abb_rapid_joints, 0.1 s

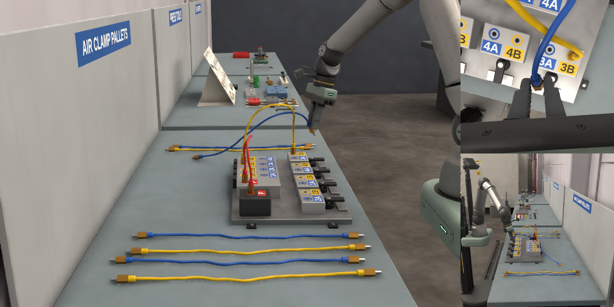R joints 51 20 -1 109 19 47 -85, 386 -347 162, 23 8 -97, 36 -93 1, 15. Torso joints 485. Base. Camera 587 1189 552, 3 -95 -30, -100 -3 -2
MoveAbsJ [50.6,20.4,-0.6,109.3,18.7,46.9,-84.5], vmax, fine, tool0;
g_MoveTo 15.2;
Set_torso [485.4];
Set_base [0.0,0.0,0.0];

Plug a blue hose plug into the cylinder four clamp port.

MoveAbsJ [57.7,17.9,7.3,119.3,37.4,40.5,-100.1], vmax, fine, tool0;
g_MoveTo 0.0;
Set_base [-0.1,-0.1,0.0];
